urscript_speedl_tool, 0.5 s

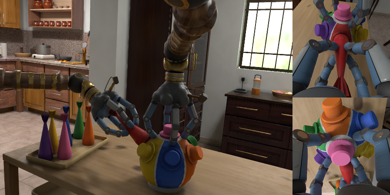R 95 288 849, 0 100 0, -100 0 -8, 81, tips 0 -49 179, 53 -1 178, 1 51 178, -51 0 178. L -42 295 924, 77 47 -42, 1 -67 -74, 30, tips 0 24 178, 25 0 178, 0 -25 178, -25 0 178. Camera 466, 1 19 98, 100 -6 0

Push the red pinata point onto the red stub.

speedl(in_tool([-0.002, 0.003, 0.000, 0.00, 0.01, -0.01]), a=5) # right
rq_move(169) # right
set_thumb([0.000, 0.000, 0.000]) # right
set_index([0.000, 0.000, 0.000]) # right
set_middle([0.000, 0.000, 0.000]) # right
set_ring([0.000, 0.000, 0.000]) # right
speedl(in_tool([0.003, 0.004, 0.013, 0.00, 0.00, 0.00]), a=5) # left
rq_move(235) # left
set_thumb([0.000, 0.007, 0.004]) # left
set_index([0.008, -0.001, 0.004]) # left
set_middle([0.000, -0.009, 0.006]) # left
set_ring([-0.010, -0.001, 0.006]) # left
